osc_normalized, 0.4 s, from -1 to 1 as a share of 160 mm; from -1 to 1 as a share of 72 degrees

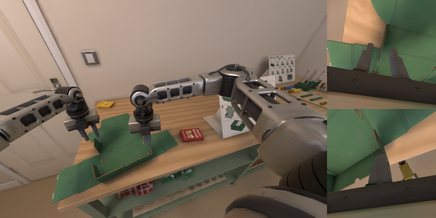R 407 -127 106, -7 0 -100, -36 -93 3, 0. L 572 86 87, -8 -1 -100, -2 -100 1, 33. Base. Head -29 35. Camera 117 -42 483, 71 -39 -58, -48 -88 0

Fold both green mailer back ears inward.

[0.002, 0.006, -0.021, 0.000, 0.000, 0.000, 1.00, -0.004, -0.001, -0.022, 0.000, 0.000, 0.000, 0.41, 0.000, 0.000, 0.000, 0.000, 0.000]
